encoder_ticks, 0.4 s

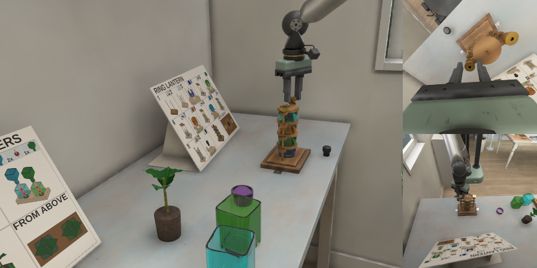R joints 57 23 61 116 -25 55 -130, 462 -43 199, 0 0 -100, 54 84 0, 33. Torso joints 468. Base. Camera 211 1046 489, 45 -83 -34, -89 -46 -6
2698,2307,2745,3371,1768,2672,565,33,468,0,0,2048

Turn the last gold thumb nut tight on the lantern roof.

2697,2307,2744,3371,1769,2672,569,22,468,0,0,2048
